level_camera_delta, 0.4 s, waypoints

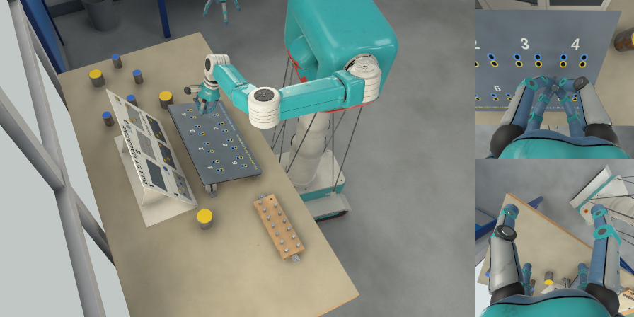R -64 1088 1428, 0 100 0, 26 0 -97, 126, tips 0 -73 123, 72 0 123, 0 72 123, -72 0 123. L -125 1168 965, -28 95 -13, -91 -22 36, 6, tips 0 11 122, 10 0 122, 0 -9 122, -9 0 122. Base. Camera 1303, 0 84 54, 100 0 0

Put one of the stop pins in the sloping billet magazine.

R500500499 L467498542499500504494t500485491i478501485m500522485r521501486 B500500500
